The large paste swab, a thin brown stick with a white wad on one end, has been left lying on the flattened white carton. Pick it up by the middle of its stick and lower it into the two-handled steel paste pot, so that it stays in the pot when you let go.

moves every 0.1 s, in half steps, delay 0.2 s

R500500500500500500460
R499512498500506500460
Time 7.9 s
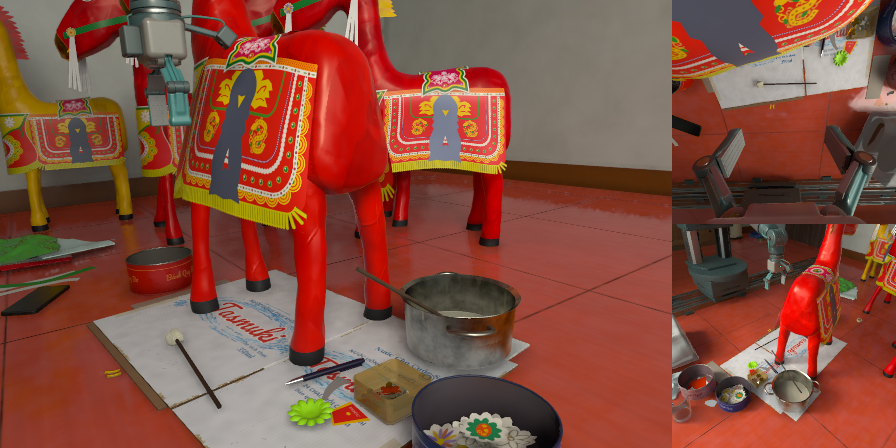C513 R442501418500600500555500417096e421438407

R499528496500518500460
R500550493500530500460
R502564492500540500460
R502574492500546500465
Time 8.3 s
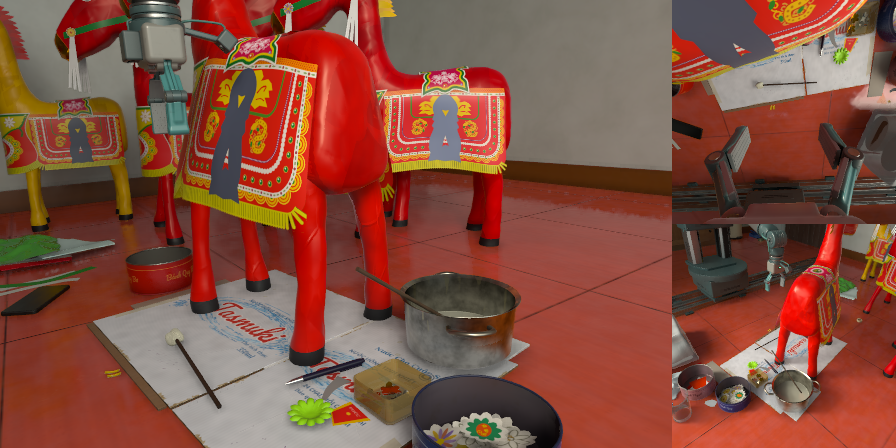C513 R442504417500600500551500414078e420439407

R502578492500548500500
R502578492500550500500
R502580492500548500500
R502578492500548500500
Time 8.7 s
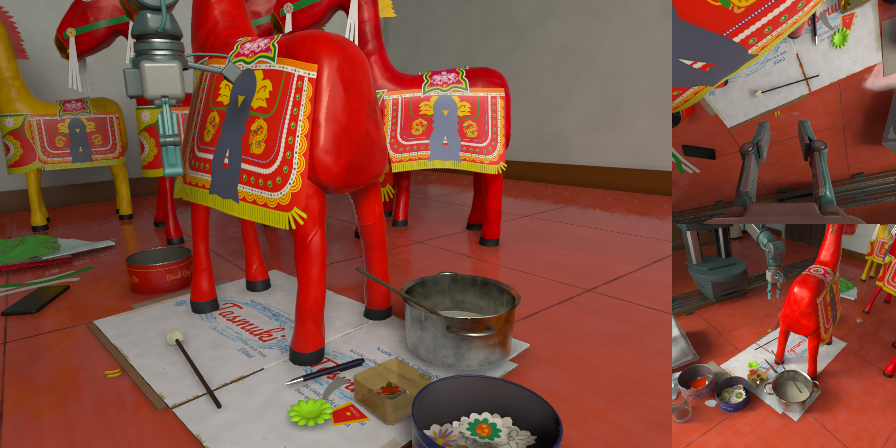C513 R443516416500600500527500404036e421449406

R500580493500548500500
R501578494500550500500
R499580496500550500500
R502578496500548500500
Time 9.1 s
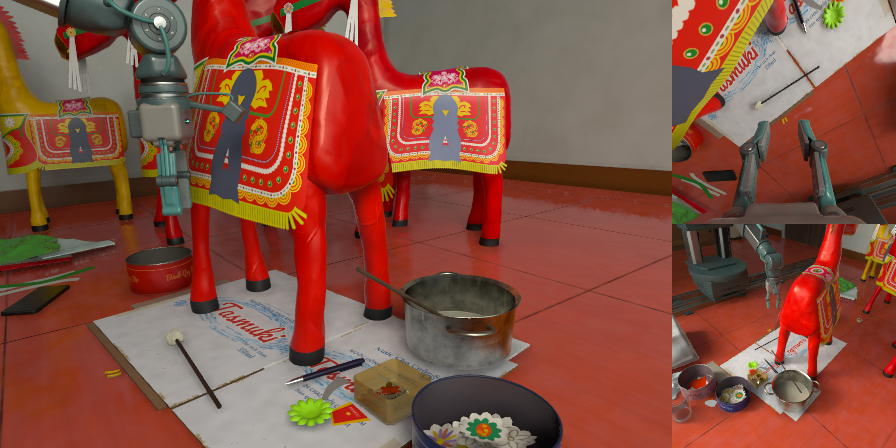C513 R443531415500600500496500400036e422464405

R499578496500548500500
R502578496500548500500
R499580496500548500500
R501578497500548500500
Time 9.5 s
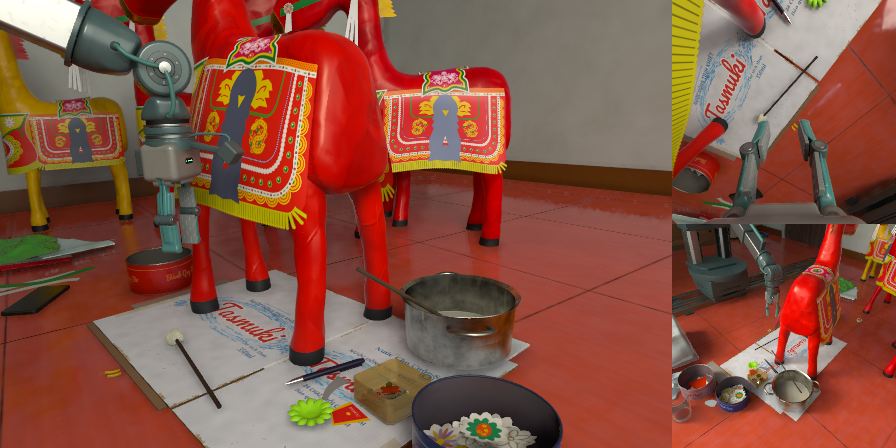C513 R443542414500600500472500404036e423473405

R501580497500548500500
R501578497500550500500
R501580497500550500500
R499578498500548500500
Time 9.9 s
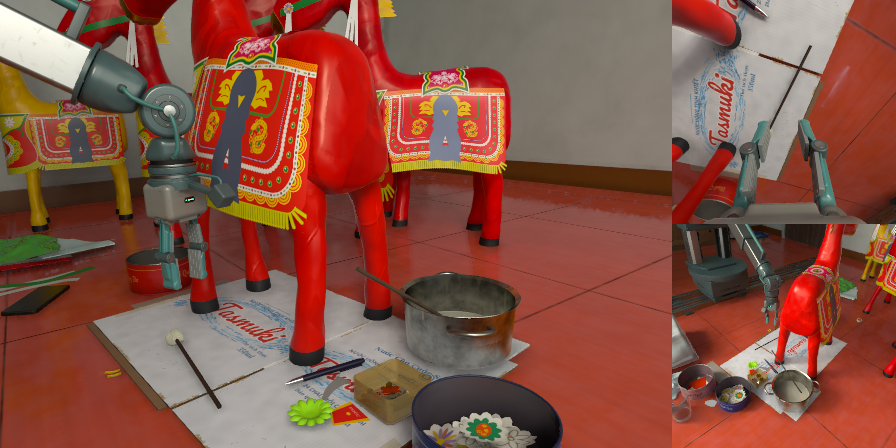C513 R443557413500600500444500417036e423487404

R499578498500548500500
R499572498500544500500
R502562499500538500500
R500546500500528500500
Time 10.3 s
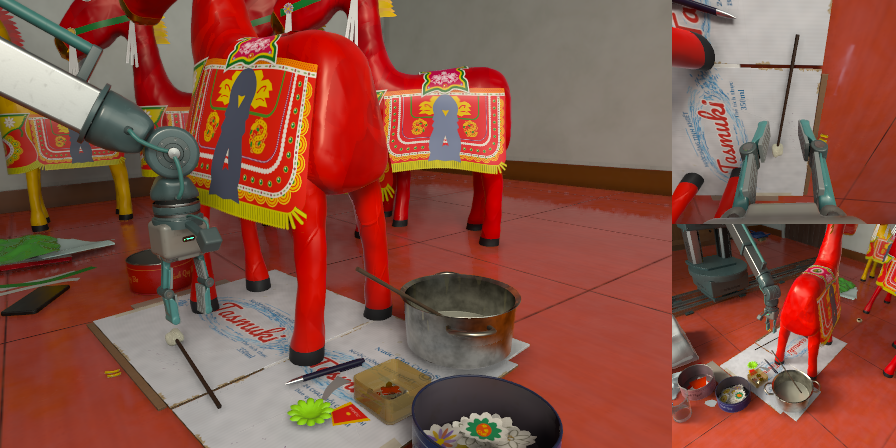C513 R443570413500600500423500436036e424499404

R500526500
hold
hold
hold
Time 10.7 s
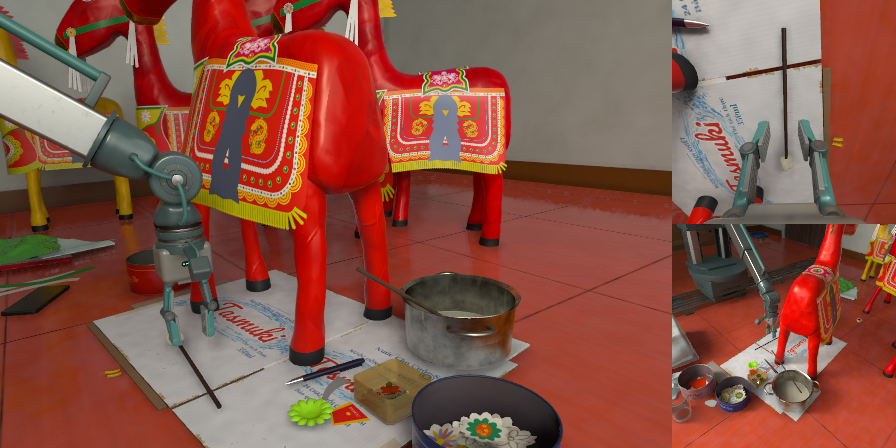C513 R443575413500600500416500446036e424504404

R500514500499502498500
R500528500
R500538500
R500542500500502500500
R500542500
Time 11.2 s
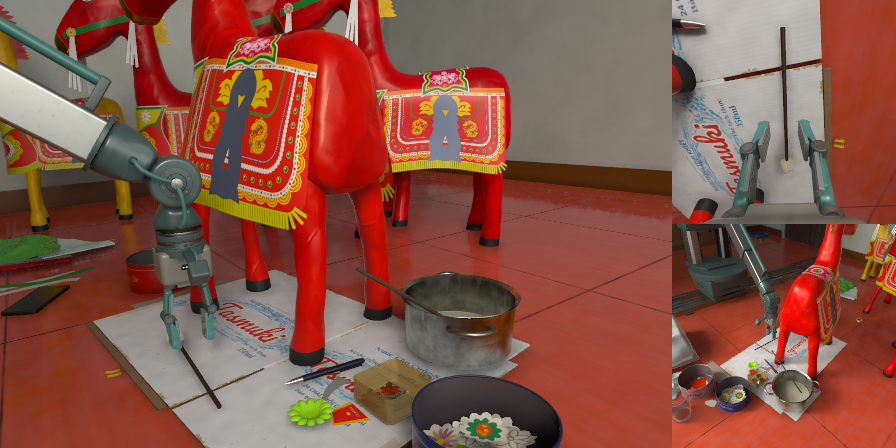C513 R443578413500600500415500447036e424508405

R500542500
R499538498
R499532498
R500522500
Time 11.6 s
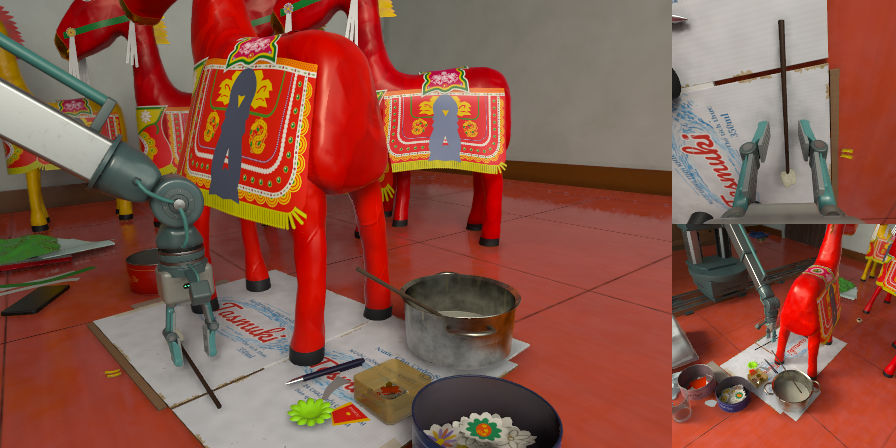C513 R443585413500600500415500447036e424514405

hold
hold
R500502500500500500490
R500502500500500500490
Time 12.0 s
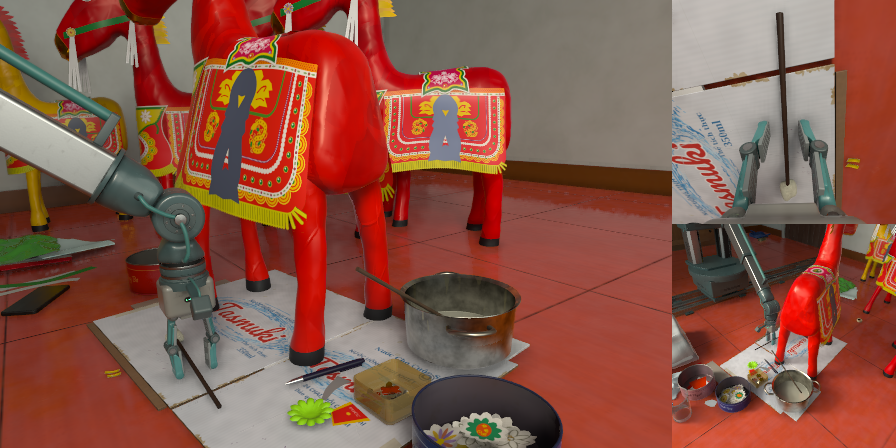C513 R443588413500600500415500447036e424516405

R500502500500500500490
hold
R500502500500500500470
hold
hold
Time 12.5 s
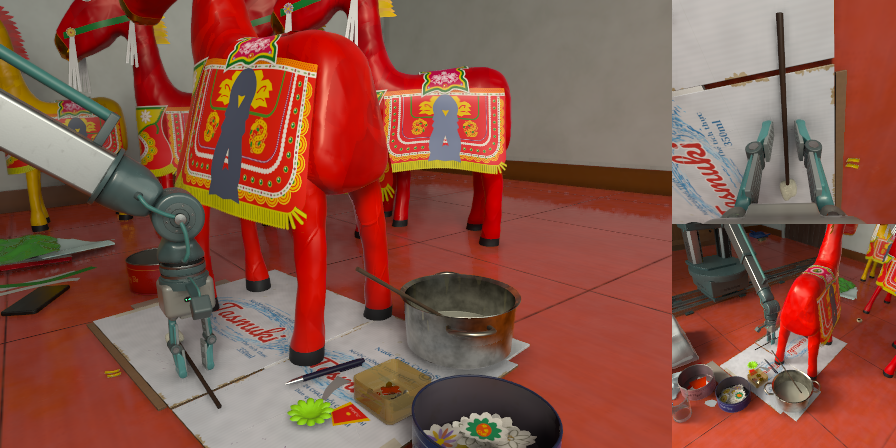C513 R443588413500600500415500447025e424516405

hold
hold
hold
hold
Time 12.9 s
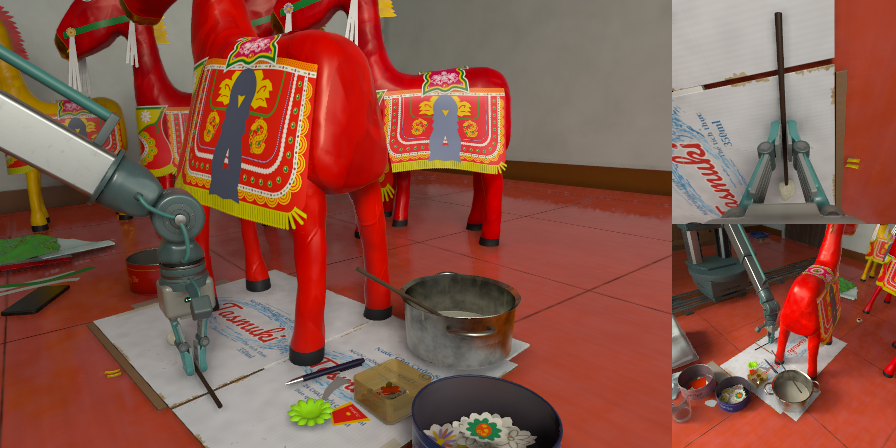C513 R443588413500600500415500447005e424516405

hold
R500478500500496500500
R500452500500490500500
R500416500500480500500
R500394500500470500500
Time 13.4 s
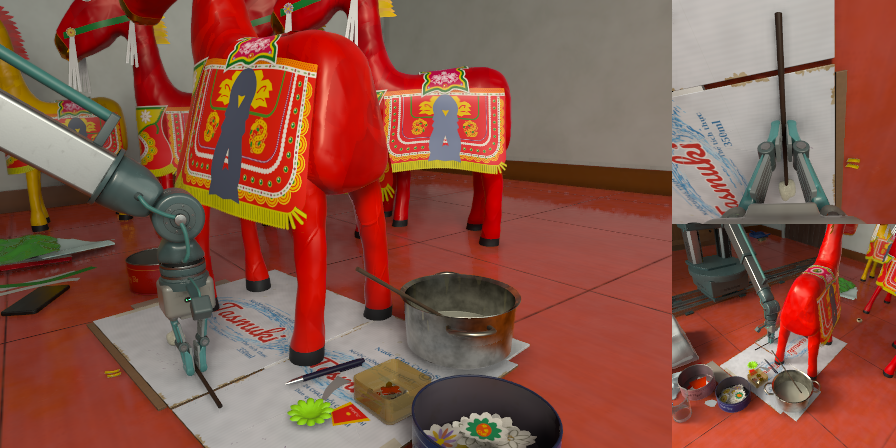C513 R443588413500600500415500447005e424516405

R498384501500464500500
R500388500500460500500
R498408501500464500500
R500430500500468500500
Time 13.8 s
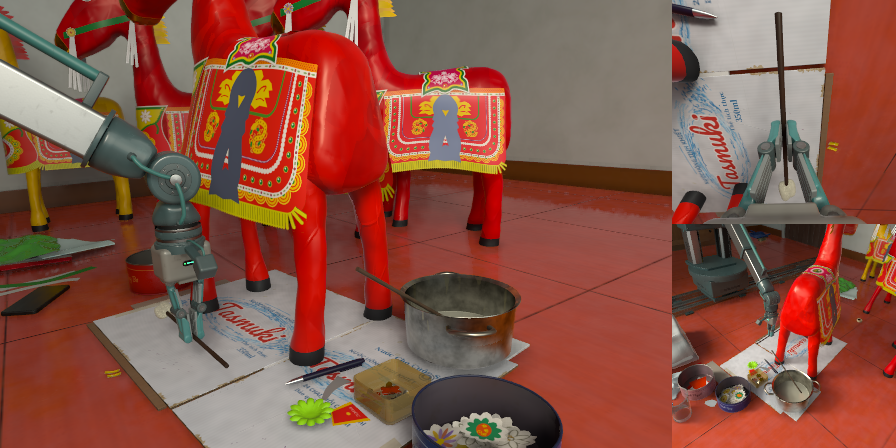C513 R443573413500600500424500436005e424502404

R500458500
R500478500500490500500
hold
hold
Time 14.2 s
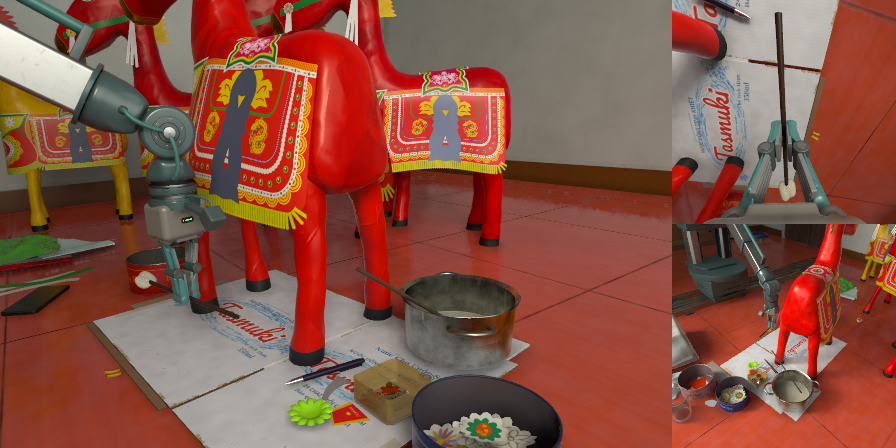C513 R443559413500600500437500422005e423489404

hold
B500499500
B500493500
B500481500
B500466501
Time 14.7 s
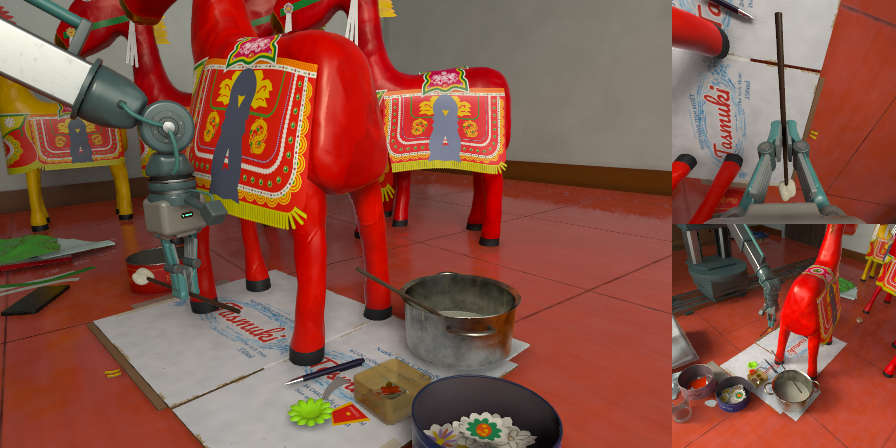C513 R443558413500600500438500422005e423489403

B500453501
B500444501
B500438501
B500435501
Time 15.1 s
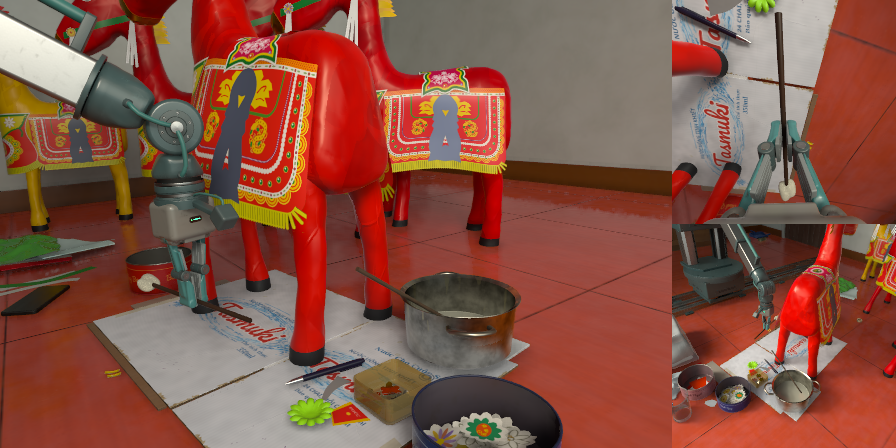C513 R449558403501600500438500422005e429489394

B499436501
B499440501
R500500500 B500448501
B500459500
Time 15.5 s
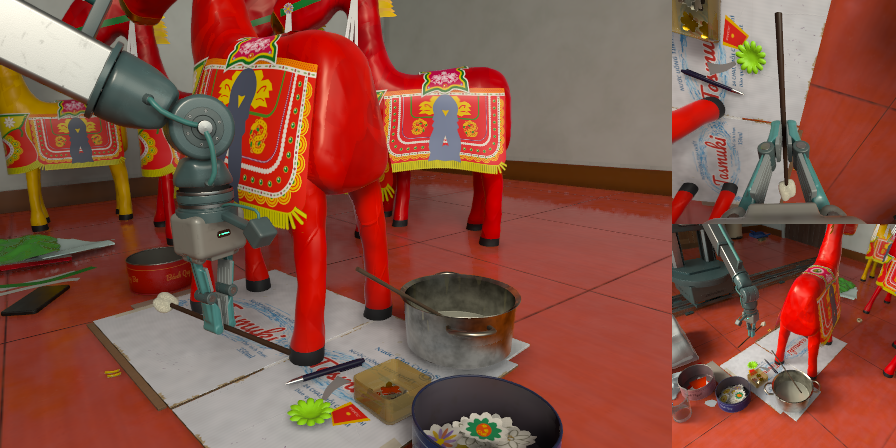C513 R463559382500600500438500421005e444489372

B500472500
B500486500
hold
hold
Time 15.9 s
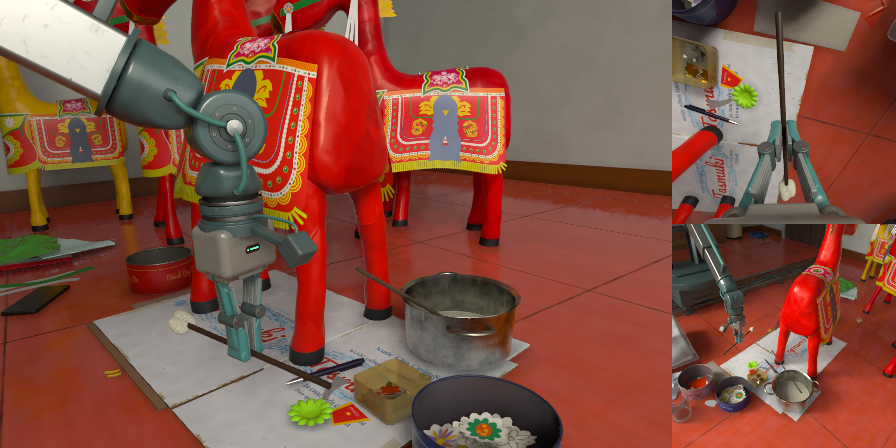C513 R473558367500600500438500421005e454489357

hold
hold
hold
R514480507500492500500
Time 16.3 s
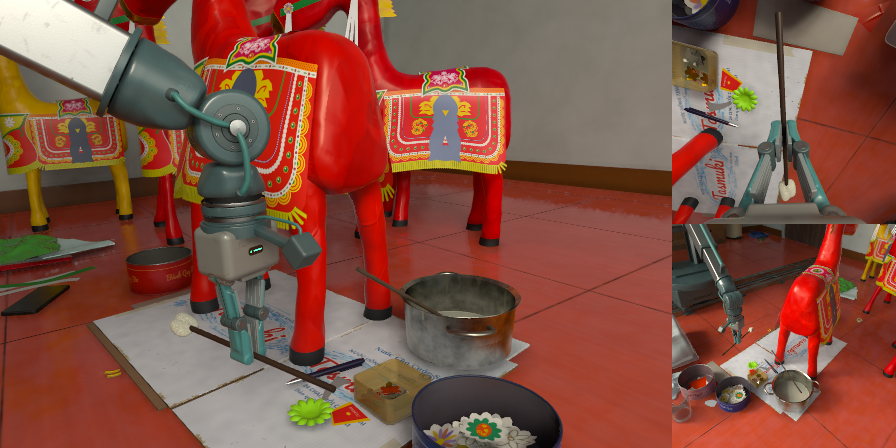C513 R474559366500600500438500421005e454489357

R532458515499482498500
R559434527499472496500
R579422536497464492500
R592420544497458488500
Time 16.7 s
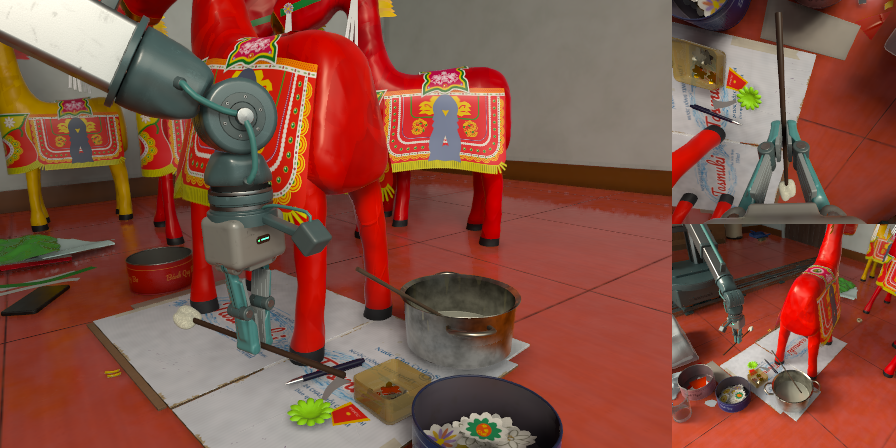C513 R478553368501600500445501417005e457484359

R597422548496456483500
R598428549497456481500
R600436551497458478500
R599442554499458477500
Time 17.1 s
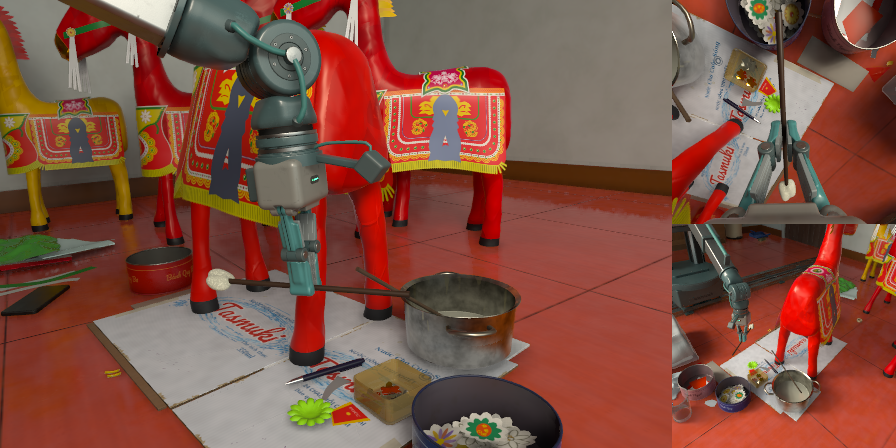C513 R493540375509600499466502406005e468474366

R596448556500458476500
R594452557503458476500
R593458560505460475500
R593462563507460474500
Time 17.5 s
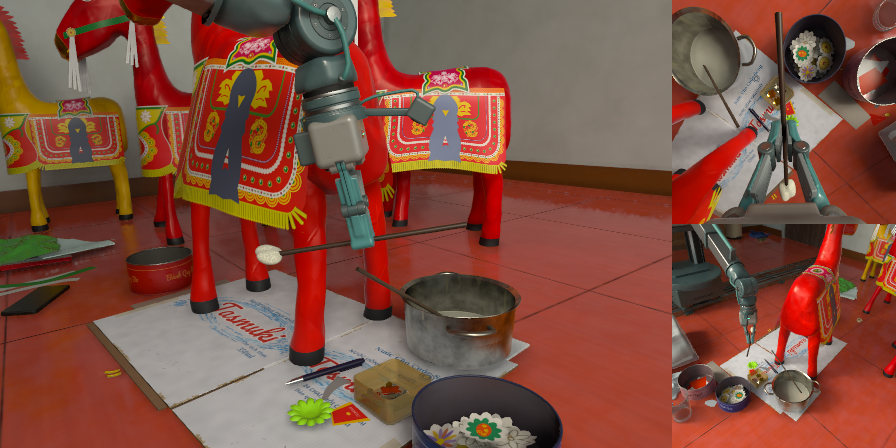C513 R509531384522598502490505401005e476467372

R592468566508460476500
R590474569509458477500
R590478572509458477500
R587482576510458479500
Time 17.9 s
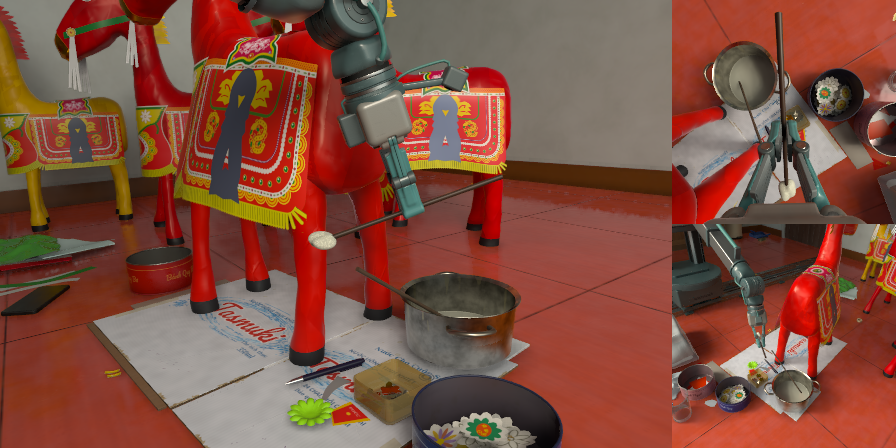C513 R525526395533593512514508401005e485464377

R585488580511458481500
R582494587510456483500
R578500590510456486500
R572506596509454489500
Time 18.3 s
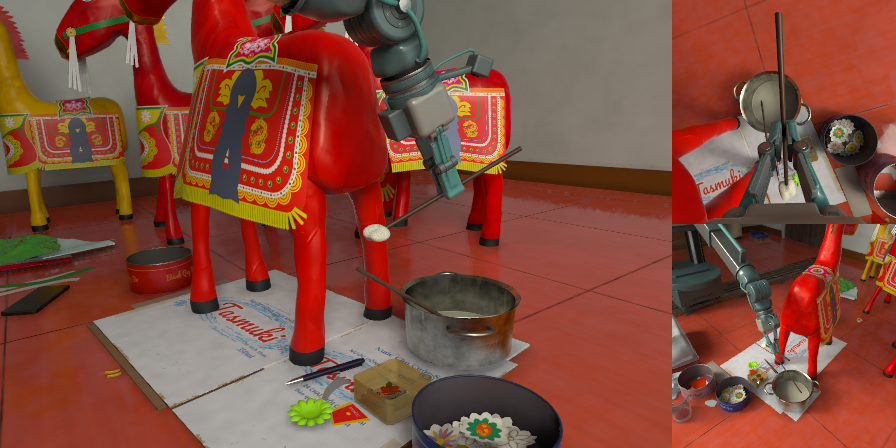C513 R539523408539588526539510408005e496465382

R566510598509454492500
R555512589507458496500
R542512573503466498500
R524508546502478499500
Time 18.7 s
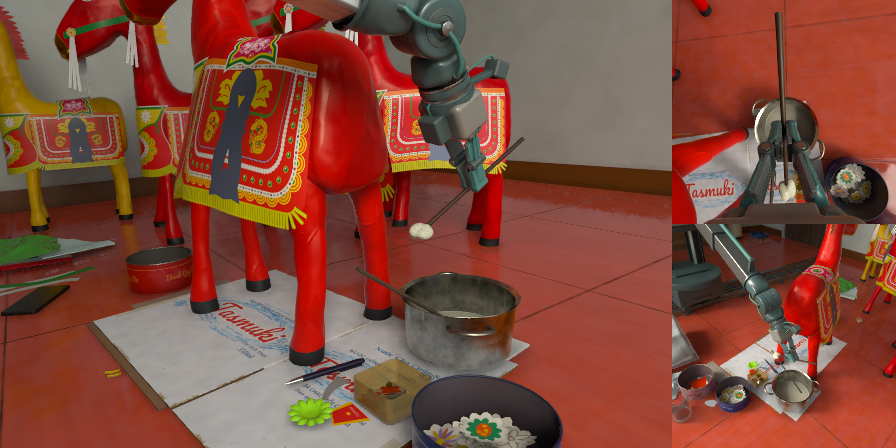C513 R550525424535585540561512422005e509469390

R511504524
hold
hold
hold
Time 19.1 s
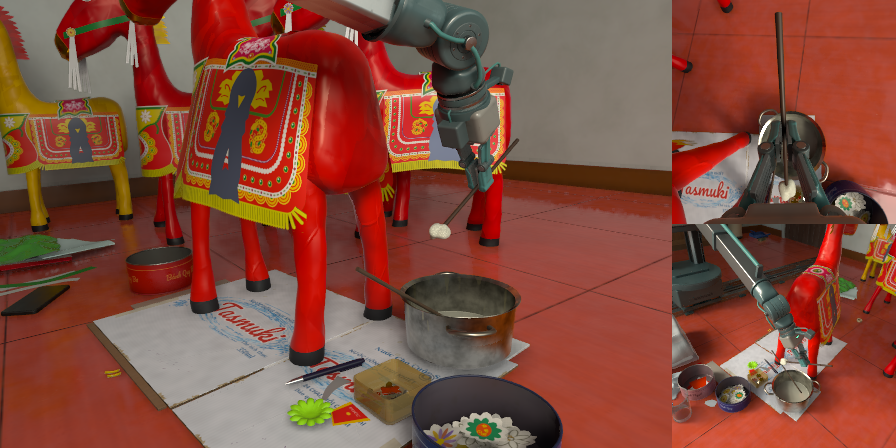C513 R554526430531584544568512428005e514470394

R502502499
R502510499e502510499
R500524500e500524500
R500538500e500538500
R500552500e500552500
R500562500e500562500
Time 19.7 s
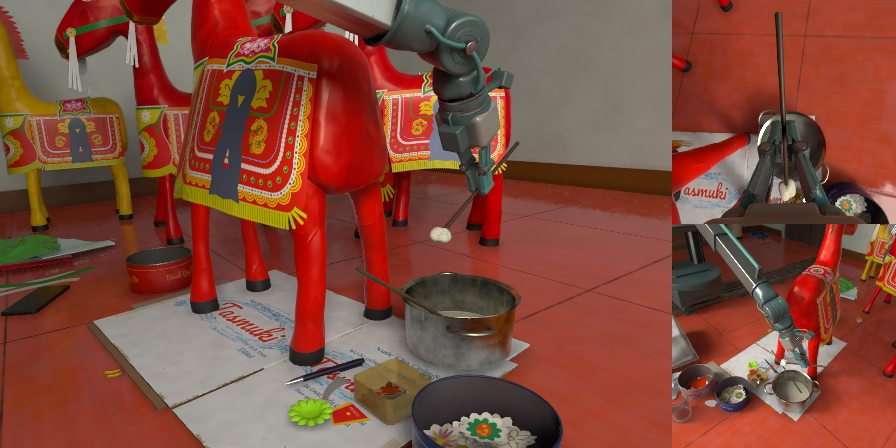C513 R554529429531584544568512428005e515473394

R500570500e500570500
R500566500e499568498
R500562500e500562500
R500556500e500558500
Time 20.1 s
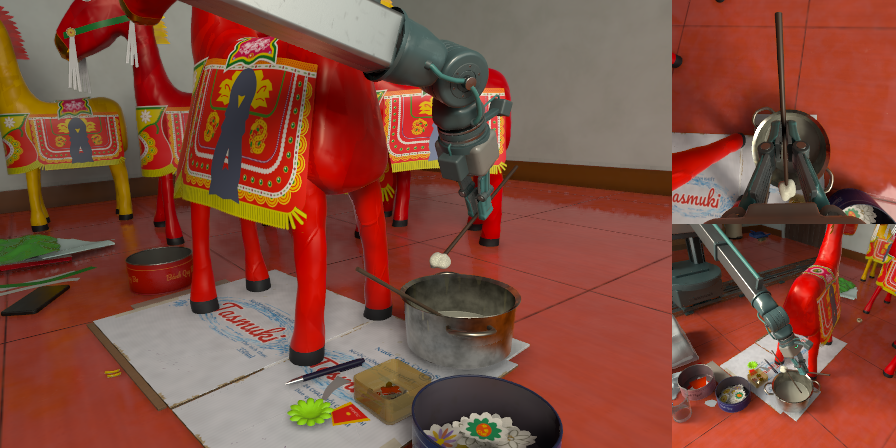C513 R554538430531584544568512428005e515481394

R500560500e500560500
R500556500e500558500
R500556500e500556500
R500550500e500552500
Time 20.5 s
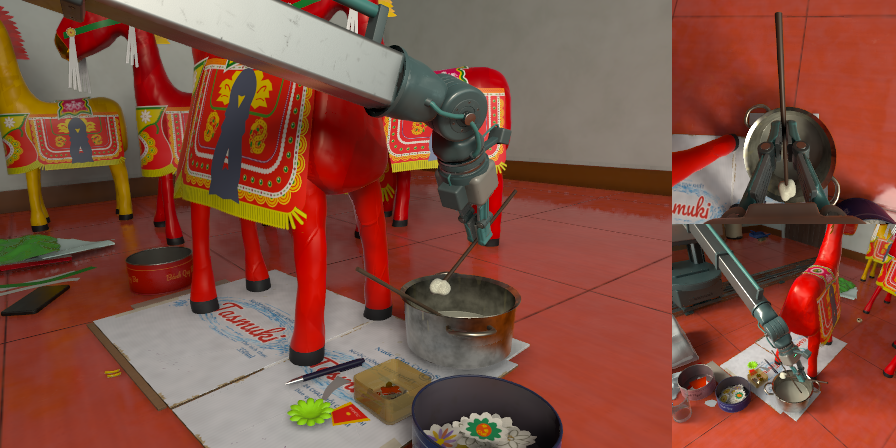C513 R554549430531584544568512428005e515494394

R500554500e500554500
R500554500e500554500
R500550500e500552500
R500550500e500550500
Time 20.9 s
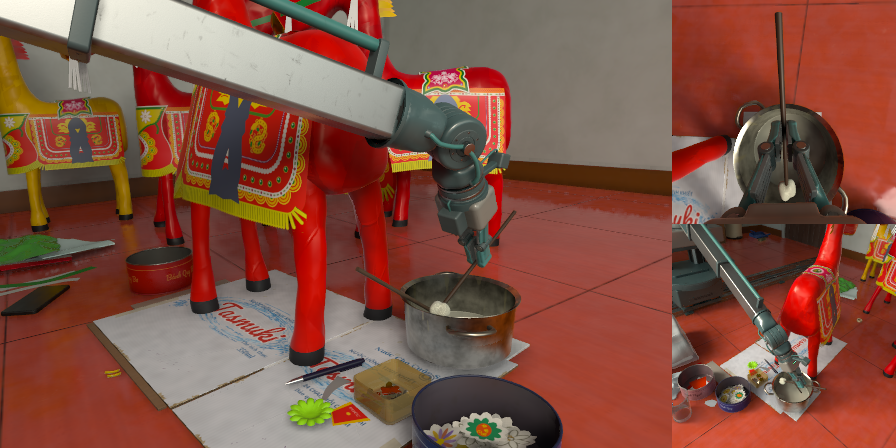C513 R554557430531584544568512428005e515500394

R500550500e500552500
R499554498e499554498
R500550500e500550500
R500540500e500542500
